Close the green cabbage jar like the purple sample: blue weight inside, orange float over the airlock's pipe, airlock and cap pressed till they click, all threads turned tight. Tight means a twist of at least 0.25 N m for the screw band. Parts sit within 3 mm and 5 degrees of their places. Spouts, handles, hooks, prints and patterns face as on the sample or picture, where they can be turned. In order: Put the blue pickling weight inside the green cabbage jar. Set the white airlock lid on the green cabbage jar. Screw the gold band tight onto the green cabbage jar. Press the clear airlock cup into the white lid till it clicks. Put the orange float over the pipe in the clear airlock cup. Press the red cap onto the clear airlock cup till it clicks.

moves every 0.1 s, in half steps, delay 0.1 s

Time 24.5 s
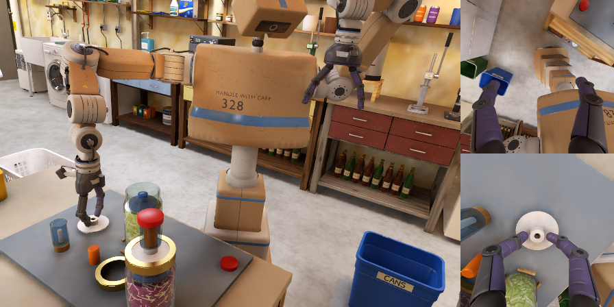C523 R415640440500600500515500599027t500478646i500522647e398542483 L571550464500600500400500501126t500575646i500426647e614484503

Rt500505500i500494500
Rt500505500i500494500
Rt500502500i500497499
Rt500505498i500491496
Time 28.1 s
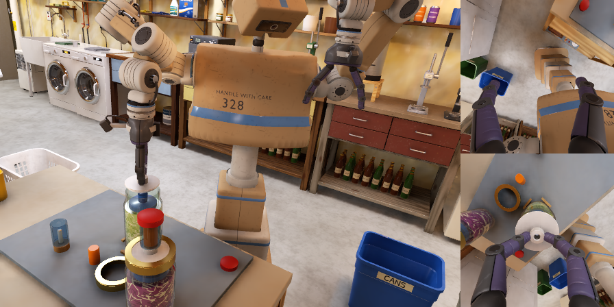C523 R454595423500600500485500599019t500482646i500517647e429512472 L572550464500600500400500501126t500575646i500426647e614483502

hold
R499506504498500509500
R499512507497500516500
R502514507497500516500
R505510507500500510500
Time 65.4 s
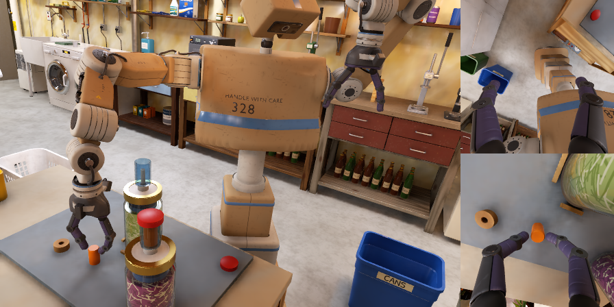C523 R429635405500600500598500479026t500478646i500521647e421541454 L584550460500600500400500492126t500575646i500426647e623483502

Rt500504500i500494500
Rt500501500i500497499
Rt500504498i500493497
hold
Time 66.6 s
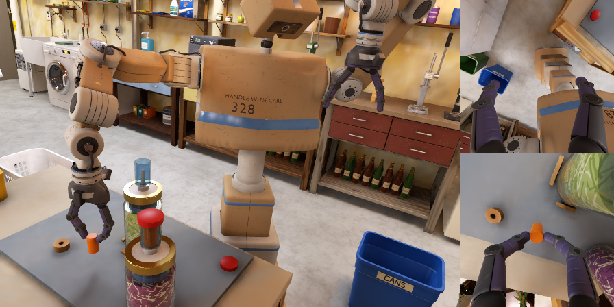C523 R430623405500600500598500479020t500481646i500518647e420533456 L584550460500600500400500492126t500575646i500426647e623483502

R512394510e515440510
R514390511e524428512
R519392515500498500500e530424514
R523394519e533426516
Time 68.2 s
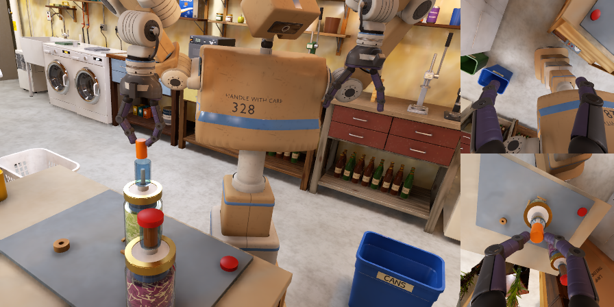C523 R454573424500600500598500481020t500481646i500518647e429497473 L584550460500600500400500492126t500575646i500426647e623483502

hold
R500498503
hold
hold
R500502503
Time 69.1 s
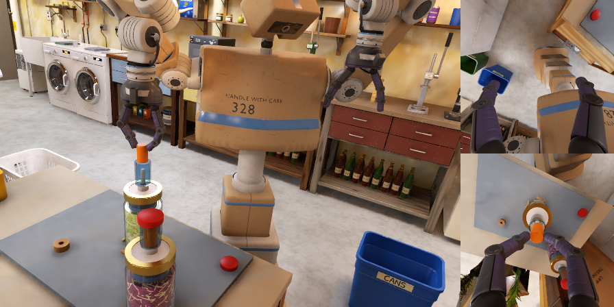C523 R454577424500600500598500480020t500481646i500518647e428498472 L584550460500600500400500492126t500575646i500426647e623483502

R500524503
R502520504
R500516503
R500510503
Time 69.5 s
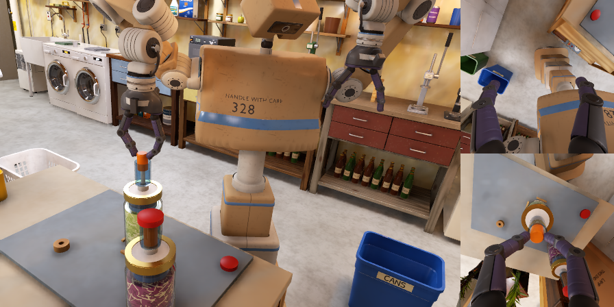C523 R454581424500600500598500480020t500481646i500518647e426501471 L584550460500600500400500492126t500575646i500426647e623483502

R500504503
hold
hold
Rt500504499i500495499
Rt500501500i500498500
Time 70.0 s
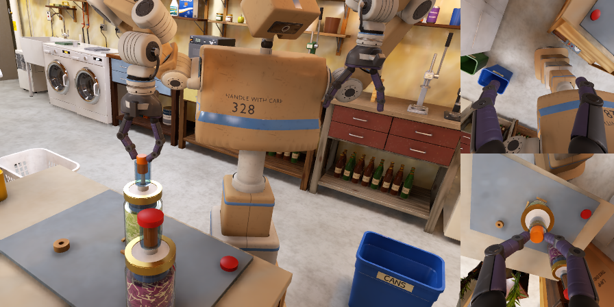C523 R454582424500600500598500480020t500481646i500518647e426501471 L584550460500600500400500492126t500575646i500426647e623483502

Rt500499500i500501500
Rt500497500i500503500
Rt500496500i500504500
hold
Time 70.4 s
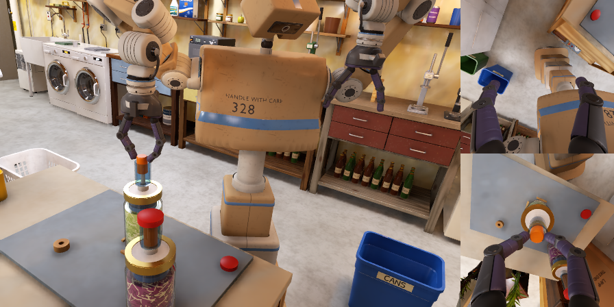C523 R454582424500600500598500480027t500477646i500521647e426501471 L584550460500600500400500492126t500575646i500426647e623483502

Rt500499500
Ri500501499
hold
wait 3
R503492503
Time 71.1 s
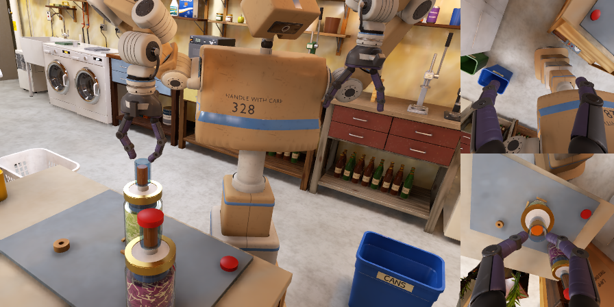C523 R454582424500600500598500480029t500476646i500523646e426501471 L584550460500600500400500492126t500575646i500426647e623483502

R503484503t500494500i500506500
R510474500t500486500i500514500
R520468498
R539472493i500509500
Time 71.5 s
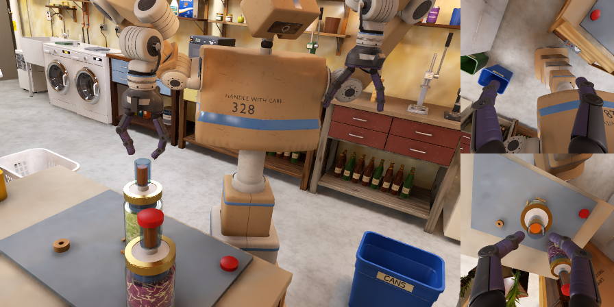C523 R457577423500600500598500480053t500464646i500534646e428499471 L584550460500600500400500492126t500575646i500426647e623483502

R559486488
R577504485
R586518483
R590532481e567514459
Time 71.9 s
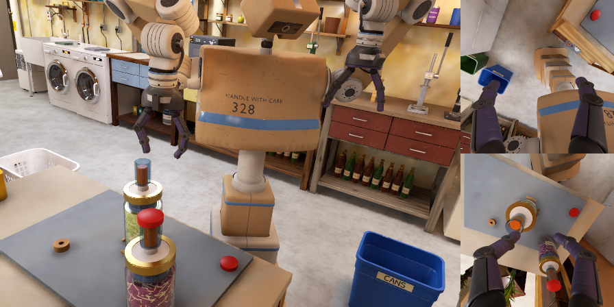C523 R471578420500600500598500480057t500463646i500536647e439499465 L584550460500600500400500492126t500575646i500426647e623483502

R589544479
R585554481
R582560482
R575566484
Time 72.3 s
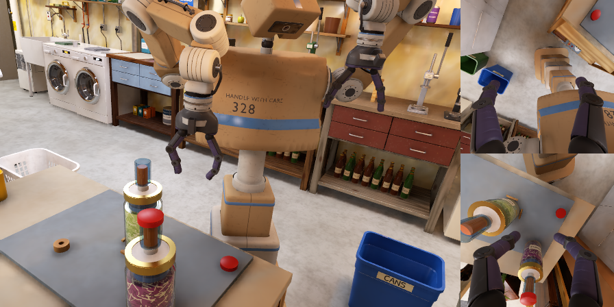C523 R490589416499600501598501480057t500463646i500536647e454506456 L584550460500600500400500492126t500575646i500426647e623483502

R571574486498498499500
R563578486
R557584487
R547588489
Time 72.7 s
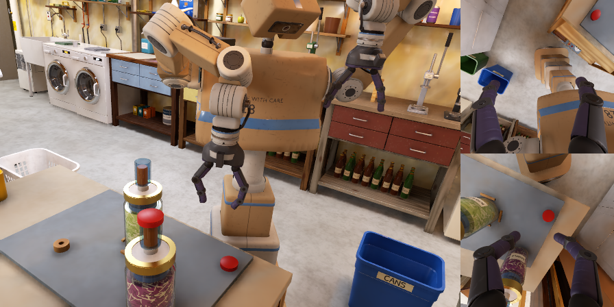C523 R504607412499600501598501481057t500463646i500536647e467518450 L584550460500600500400500492126t500575646i500426647e623483502

R538590492
R525584495
R514574499
R506556499
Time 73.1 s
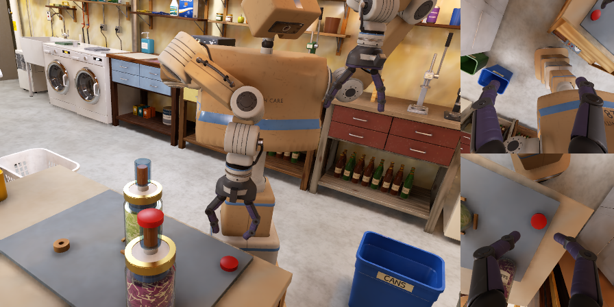C523 R510625411500600501598501481057t500463646i500536647e474531446 L584550460500600500400500492126t500575646i500426647e623483502

R503540500
R499524502
R497512503
hold
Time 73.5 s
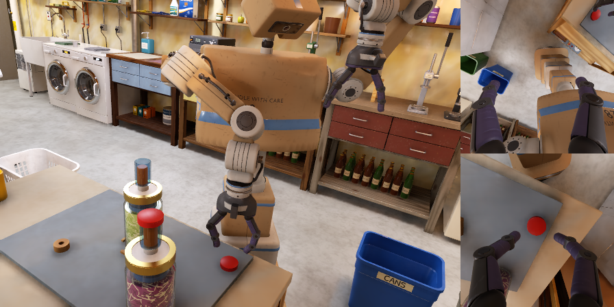C523 R511631411500600500598500481057t500463646i500536647e475536446 L584550460500600500400500492126t500575646i500426647e623483502

hold
R499498502
hold
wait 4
R495496503
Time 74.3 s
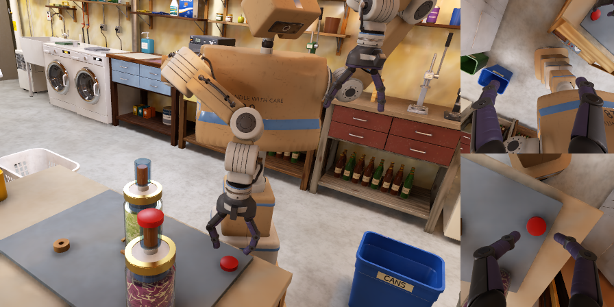C523 R511632411500600500598500481057t500463646i500536647e475536446 L584550460500600500400500492126t500575646i500426647e623483502

hold
hold
hold
R497508503
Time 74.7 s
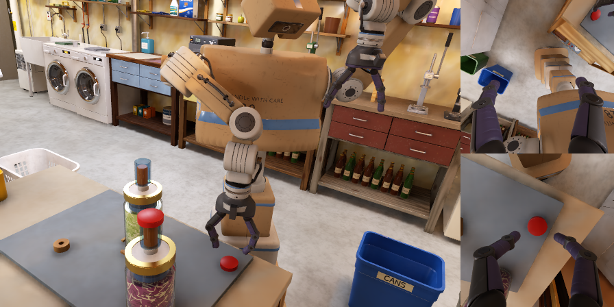C523 R511632411500600500598500481057t500463646i500536647e475536445 L584550460500600500400500492126t500575646i500426647e623483502

R497518503
R496528502
R496534502e502540494
R497534503
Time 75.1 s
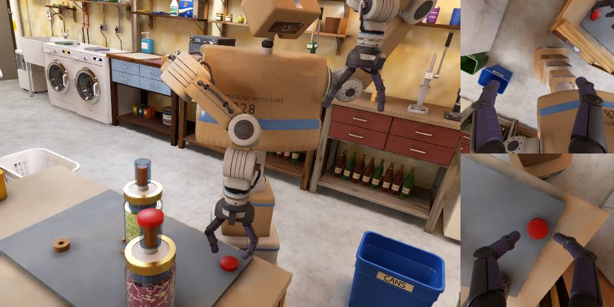C523 R510639410500600500598500481057t500463646i500536647e475541445 L584550460500600500400500492126t500575646i500426647e623483502

R497530503t500501500i500499500
R497520503t500504499i500494499
R497510503t500504500i500497500
Rt500504500i500495500
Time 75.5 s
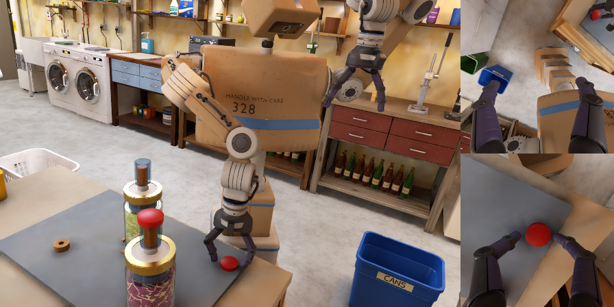C523 R510643411500600500598500481051t500466646i500533646e476545445 L584550460500600500400500492126t500575646i500426647e623483502

Rt500500501i500500501
Rt500505500i500496500
Rt500505500i500495500
Rt500506500
Rt500506500i500495500
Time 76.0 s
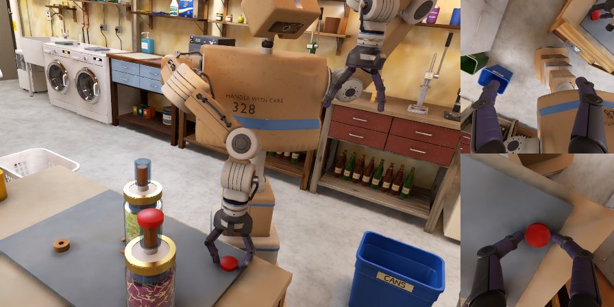C523 R510643411500600500598500481041t500471647i500529647e476545445 L584550460500600500400500492126t500575646i500426647e623483502

Rt500503499i500496499
Rt500505498i500491498
Rt500508497i500485496
Ri500486496
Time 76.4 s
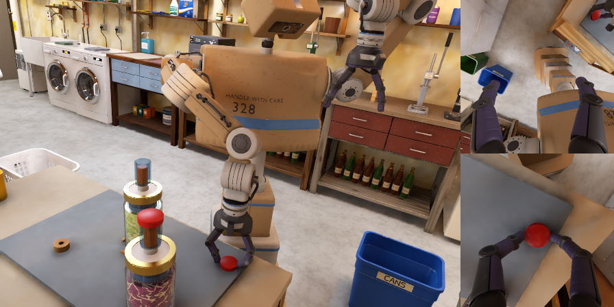C523 R510643411500600500598500481039t500472646i500528646e476545445 L584550460500600500400500492126t500575646i500426647e623483502

Rt500509498
hold
Ri500487497
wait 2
R497492503
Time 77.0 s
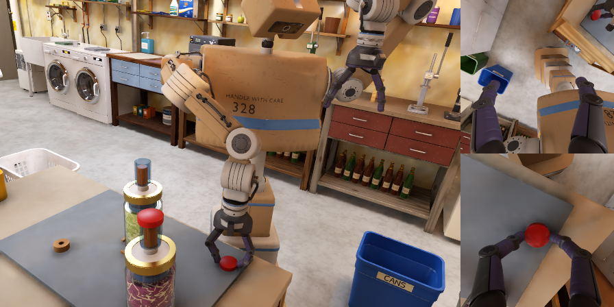C523 R510643411500600500598500481039t500472646i500528646e476545445 L584550460500600500400500492126t500575646i500426647e623483502

R497482503
R497464503
R496448502
R491428505
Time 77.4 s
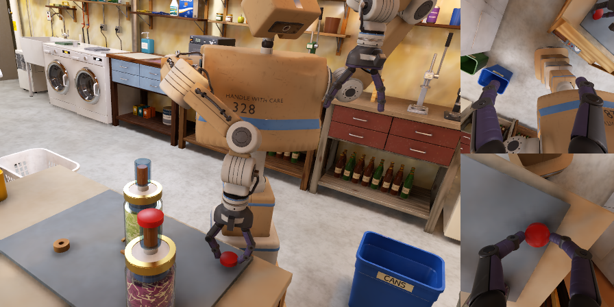C523 R510636410500600500598500481039t500472646i500528646e474541445 L584550460500600500400500492126t500575646i500426647e623483502

R485414506
R478400508
R470398512
R459396513500498500500e462428518
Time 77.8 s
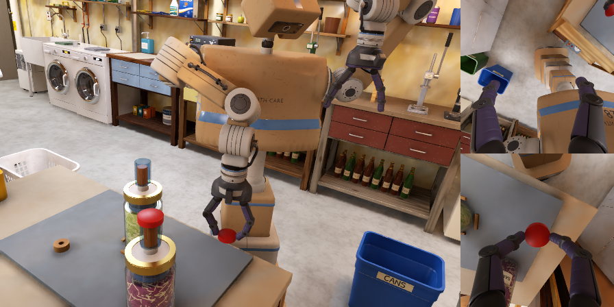C523 R506616412500600499598500481039t500472646i500528646e467527446 L584550460500600500400500492126t500575646i500426647e623483502

R452404515
R442404517
R435412519
R427416520e450438539
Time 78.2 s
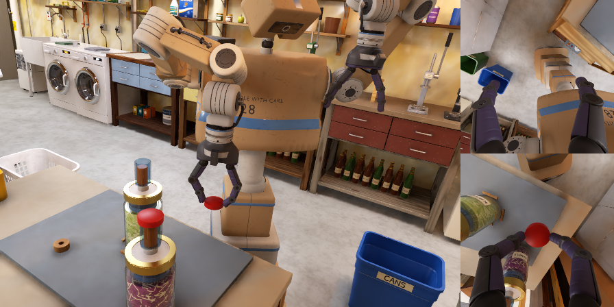C523 R493595415500600499598499482039t500472646i500528646e455514451 L584550460500600500400500492126t500575646i500426647e623483502

R420424522502498501500e449440544
R413432525e445454543
R410440525e443466541
R407450525e447466547
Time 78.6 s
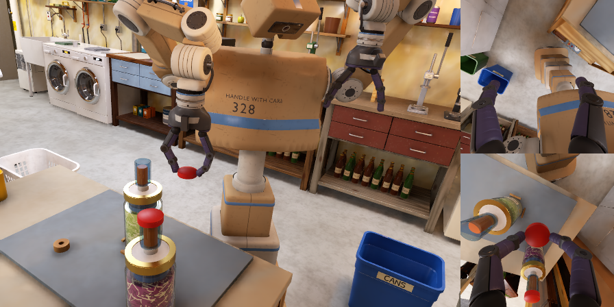C523 R477582418500600499599500483039t500472646i500528646e441503461 L584550460500600500400500492126t500575646i500426647e623483502

R406460527e449470546
R416474524502498501500
R430488520
R451502516
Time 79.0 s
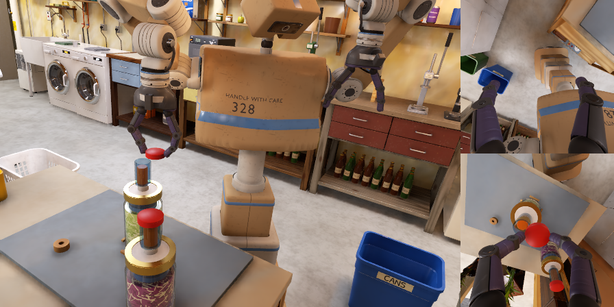C523 R459577423501600499599499484039t500472646i500528646e430499470 L584550460500600500400500492126t500575646i500426647e623483502

R470510512
R486508504
R495504503
hold
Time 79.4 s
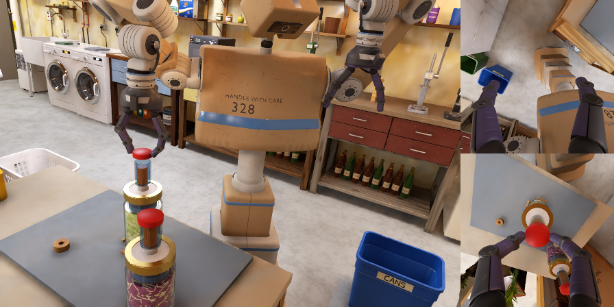C523 R454579424500600500599500484039t500472646i500528646e426500471 L584550460500600500400500492126t500575646i500426647e623483502

R500500503
hold
R500498503
hold
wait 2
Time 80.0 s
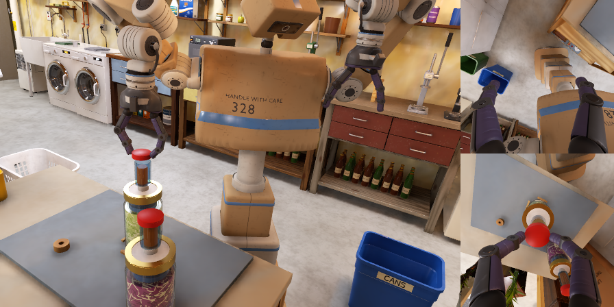C523 R454579424500600500599500484039t500472646i500528646e426500471 L584550460500600500400500492126t500575646i500426647e623483502

hold
R505496504
hold
R503498503
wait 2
R500502497513500497500
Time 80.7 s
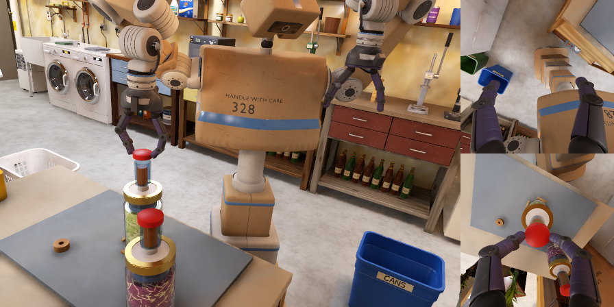C523 R454579424500600500599500484039t500472646i500528646e426500471 L584550460500600500400500492126t500575646i500426647e623483502

R499508492524500496500
R501512493521500496500
R501510498511500499500
R501504508503500500500
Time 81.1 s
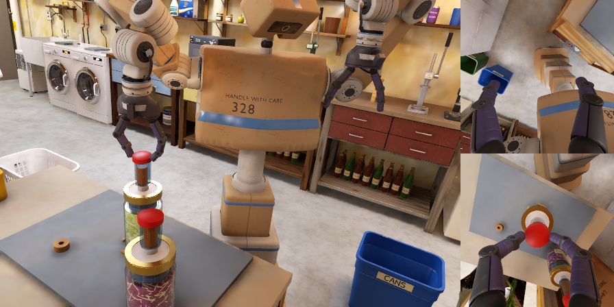C523 R454582422502599513599500484039t500472646i500528646e433502465 L584550460500600500400500492126t500575646i500426647e623483502

R501502514497500500500
R500502513490500502500
R501504508485500503500
R502504504483500502500
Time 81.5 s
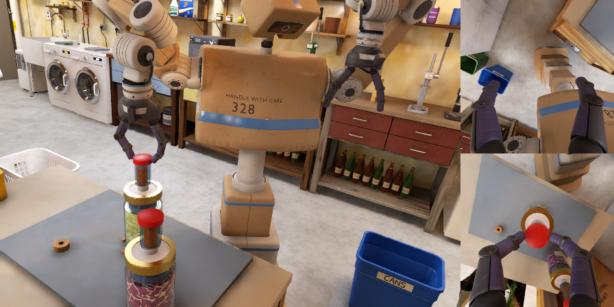C523 R454583424501600508599500484039t500473646i500528646e429503467 L584550460500600500400500492126t500575646i500426647e623483502

R502504504483500502500
hold
hold
hold
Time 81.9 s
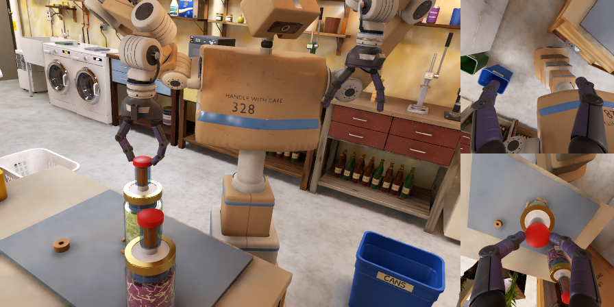C523 R454584424500600500599500484039t500473646i500528646e425503469 L584550460500600500400500492126t500575646i500426647e623483502

R502498501t500507499i500490498
Rt500502499i500496499
Rt500499500i500501500
R500496503t500497500i500503500
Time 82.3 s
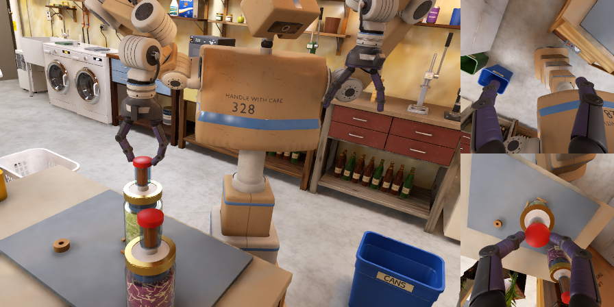C523 R454584424500600500599500484041t500471646i500529646e425503469 L584550460500600500400500492126t500575646i500426647e623483502

R500490503t500497500i500504500
R502486504t500502500i500498500
R503482503t500505499i500494499
R503480503
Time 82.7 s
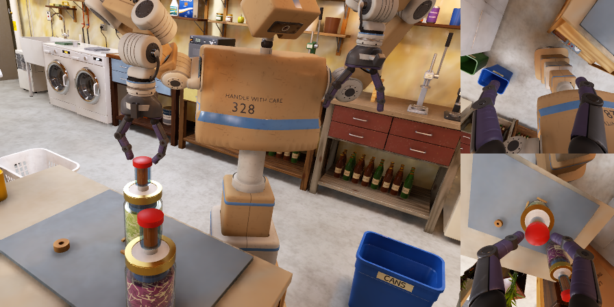C523 R454582424500600500599500484040t500472646i500529646e425502470 L584550460500600500400500492126t500575646i500426647e623483502

R500484503t500505500i500496500
Ri500497501
R500496503t500504501i500497501
Rt500504500i500496500
